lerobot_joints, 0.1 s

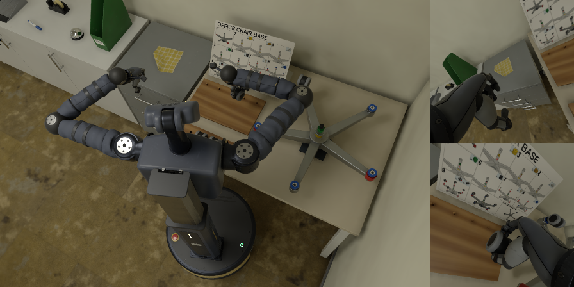R joints 92 39 -90 115 -112 98 -74, 494 -142 923, -17 11 -98, 83 -52 -21, 46, tips 17 17 125, 23 77 125, 6 78 126, -10 43 56, -22 41 51. L joints 109 80 -96 129 73 -73 49, 461 309 992, 0 0 -100, -100 4 0, 28, tips 16 -17 107, 16 -77 107, 6 -43 74, -10 -40 66, -21 -39 60. Torso joints 619. Base. Camera -484 -318 2300, 45 16 -88, 14 -98 -11
{"right_j1.pos": 92.4, "right_j2.pos": 39.1, "right_j3.pos": -89.8, "right_j4.pos": 115.0, "right_j5.pos": -111.7, "right_j6.pos": 98.3, "right_j7.pos": -73.7, "right_grip.pos": 48, "right_thumb_x.pos": 16.9, "right_thumb_y.pos": 16.8, "right_thumb_z.pos": 124.5, "right_index_x.pos": 22.9, "right_index_y.pos": 77.2, "right_index_z.pos": 125.5, "right_middle_x.pos": 5.5, "right_middle_y.pos": 78.5, "right_middle_z.pos": 125.7, "right_ring_x.pos": -10.1, "right_ring_y.pos": 42.7, "right_ring_z.pos": 56.1, "right_little_x.pos": -21.8, "right_little_y.pos": 41.5, "right_little_z.pos": 50.7, "left_j1.pos": 109.0, "left_j2.pos": 80.4, "left_j3.pos": -96.0, "left_j4.pos": 128.8, "left_j5.pos": 73.4, "left_j6.pos": -72.6, "left_j7.pos": 48.8, "left_grip.pos": 29, "left_thumb_x.pos": 15.7, "left_thumb_y.pos": -17.3, "left_thumb_z.pos": 106.8, "left_index_x.pos": 16.2, "left_index_y.pos": -76.7, "left_index_z.pos": 107.2, "left_middle_x.pos": 6.1, "left_middle_y.pos": -43.4, "left_middle_z.pos": 74.4, "left_ring_x.pos": -9.7, "left_ring_y.pos": -40.1, "left_ring_z.pos": 65.8, "left_little_x.pos": -21.4, "left_little_y.pos": -38.7, "left_little_z.pos": 59.6, "t1.pos": 618.8, "forward.pos": 0.0, "left.pos": 0.0, "turn_left.pos": 0.0}

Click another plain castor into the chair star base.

{"right_j1.pos": 93.3, "right_j2.pos": 40.9, "right_j3.pos": -89.1, "right_j4.pos": 115.7, "right_j5.pos": -110.6, "right_j6.pos": 98.9, "right_j7.pos": -74.6, "right_grip.pos": 33, "right_thumb_x.pos": 21.9, "right_thumb_y.pos": 65.0, "right_thumb_z.pos": 104.4, "right_index_x.pos": 20.2, "right_index_y.pos": 50.0, "right_index_z.pos": 117.5, "right_middle_x.pos": 5.7, "right_middle_y.pos": 51.9, "right_middle_z.pos": 115.6, "right_ring_x.pos": -10.5, "right_ring_y.pos": 42.2, "right_ring_z.pos": 55.9, "right_little_x.pos": -21.1, "right_little_y.pos": 40.7, "right_little_z.pos": 51.0, "left_j1.pos": 109.0, "left_j2.pos": 80.4, "left_j3.pos": -96.0, "left_j4.pos": 128.9, "left_j5.pos": 73.4, "left_j6.pos": -72.7, "left_j7.pos": 48.9, "left_grip.pos": 29, "left_thumb_x.pos": 14.9, "left_thumb_y.pos": -16.4, "left_thumb_z.pos": 106.8, "left_index_x.pos": 16.3, "left_index_y.pos": -77.0, "left_index_z.pos": 107.6, "left_middle_x.pos": 6.1, "left_middle_y.pos": -43.2, "left_middle_z.pos": 73.7, "left_ring_x.pos": -9.8, "left_ring_y.pos": -40.1, "left_ring_z.pos": 65.9, "left_little_x.pos": -21.2, "left_little_y.pos": -38.7, "left_little_z.pos": 59.7, "t1.pos": 618.8, "forward.pos": 0.0, "left.pos": 0.0, "turn_left.pos": 0.0}
